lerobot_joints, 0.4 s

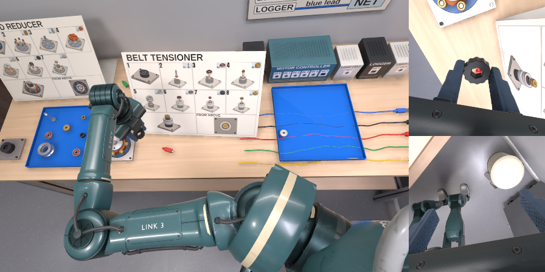R joints -17 125 17 112 -59 76 -152, 388 -354 256, 0 0 -100, 0 -100 0, 110. L joints 99 133 -96 99 -95 92 -124, 98 649 123, 0 -1 -100, 100 -1 0, 34. Torso joints 433. Base. Camera -14 255 790, 28 28 -92, 52 -85 -10
{"right_j1.pos": -16.9, "right_j2.pos": 125.3, "right_j3.pos": 17.2, "right_j4.pos": 111.7, "right_j5.pos": -59.1, "right_j6.pos": 75.7, "right_j7.pos": -151.7, "right_grip.pos": 100, "left_j1.pos": 98.7, "left_j2.pos": 132.6, "left_j3.pos": -96.2, "left_j4.pos": 99.3, "left_j5.pos": -95.4, "left_j6.pos": 91.5, "left_j7.pos": -123.8, "left_grip.pos": 31, "t1.pos": 433.0, "forward.pos": 0.0, "left.pos": 0.0, "turn_left.pos": 0.0}

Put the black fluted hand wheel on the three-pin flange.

{"right_j1.pos": -17.1, "right_j2.pos": 125.2, "right_j3.pos": 17.1, "right_j4.pos": 111.8, "right_j5.pos": -59.4, "right_j6.pos": 75.4, "right_j7.pos": -151.6, "right_grip.pos": 100, "left_j1.pos": 100.9, "left_j2.pos": 128.8, "left_j3.pos": -100.2, "left_j4.pos": 77.4, "left_j5.pos": -96.1, "left_j6.pos": 86.6, "left_j7.pos": -139.5, "left_grip.pos": 25, "t1.pos": 435.0, "forward.pos": -0.1, "left.pos": 0.0, "turn_left.pos": 0.0}
